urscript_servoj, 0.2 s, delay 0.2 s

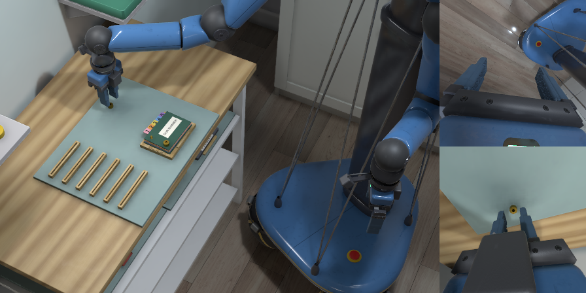R joints 29 32 61 0 -93 -137, 556 -481 50, 0 0 -100, 95 31 0, 28. L joints 21 -24 138 1 -114 116, 267 282 105, 3 -1 -100, -69 -72 -1, 94. Torso joints 673. Base. Camera 1164 850 1607, -38 -50 -78, -80 61 0
servoj([0.5100, 0.5658, 1.0686, 0.0013, -1.6317, -2.3986]) # right
rq_move(178) # right
servoj([0.3638, -0.4102, 2.4136, 0.0214, -1.9815, 2.0213]) # left
rq_move(0) # left
set_torso([0.673])
set_base([0.000, 0.000, 0.0000])

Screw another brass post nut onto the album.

servoj([0.5058, 0.5664, 1.0652, 0.0003, -1.6278, -2.3928]) # right
servoj([0.3651, -0.4102, 2.4134, 0.0217, -1.9813, 2.0200]) # left
